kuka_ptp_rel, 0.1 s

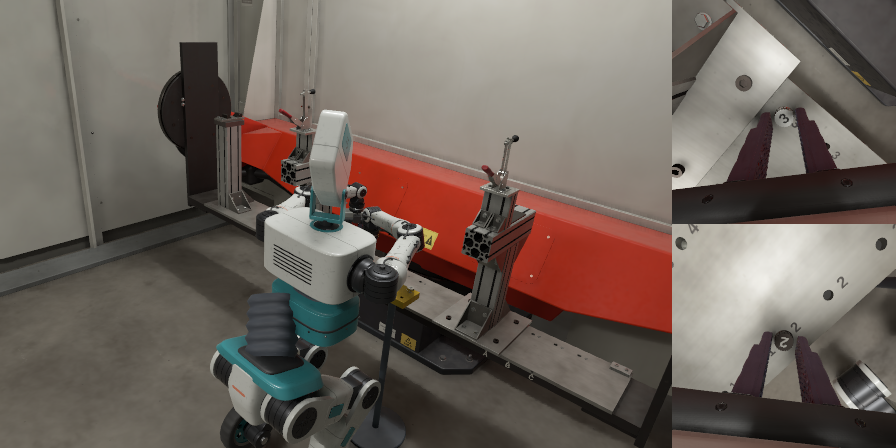R joints 93 -17 -103 52 -79 82 120, 472 133 44, 0 0 -100, -80 -61 0, 30. L joints 89 28 -97 37 95 -85 -122, 631 347 43, 0 0 -100, 76 -64 0, 30. Torso joints 43. Base. Camera -952 -945 1043, 68 61 -41, 69 -72 7

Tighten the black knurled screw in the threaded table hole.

R: PTP_REL {A1 -0.22, A2 0.12, A3 0.44, A4 0.13, A5 -0.55, A6 0.22, A7 -12.70}
L: PTP_REL {A1 -0.22, A2 0.08, A3 0.73, A4 0.16, A5 -0.68, A6 -0.19, A7 12.99}
